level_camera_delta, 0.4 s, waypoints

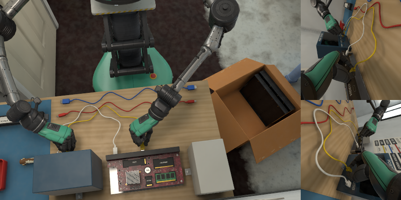R -297 950 191, 9 81 -58, 100 -5 8, 3, tips 13 34 124, 16 59 125, 6 45 62, -10 43 56, -22 42 50. L -28 947 216, 6 81 -59, 99 5 16, 2, tips 14 -34 124, 16 -57 125, 7 -45 63, -10 -43 56, -22 -42 51. Base. Camera 1004, 0 93 38, 100 0 0

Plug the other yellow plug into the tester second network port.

R501499499500500500497t503515495i502487495m500500501r500500500l500500500 L500500499500500500498t505469487i506528486m500500500r500499499l500500500
